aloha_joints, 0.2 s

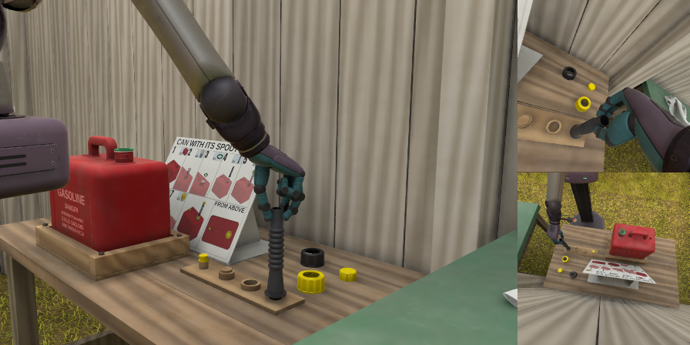R joints -18 54 -34 111 -34 -17 66, 550 -101 176, 0 0 -100, 90 -43 0, 17, tips 15 28 124, 24 59 126, 6 61 125, -10 41 58, -21 40 53. Torso joints 715. Base. Camera -177 -590 390, 80 58 -16, 59 -81 0
[-0.323, 0.944, -0.600, 1.942, -0.590, -0.304, 1.156, 0.18, 0.015, 0.028, 0.124, 0.024, 0.059, 0.126, 0.006, 0.061, 0.125, -0.010, 0.041, 0.058, -0.021, 0.040, 0.053, 0.715, 0.000, 0.000, 0.000]

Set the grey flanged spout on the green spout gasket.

[-0.301, 0.860, -0.577, 1.958, -0.640, -0.250, 1.154, 0.02, 0.016, 0.040, 0.121, 0.022, 0.051, 0.124, 0.006, 0.056, 0.123, -0.010, 0.041, 0.056, -0.021, 0.040, 0.052, 0.715, 0.000, 0.000, 0.000]
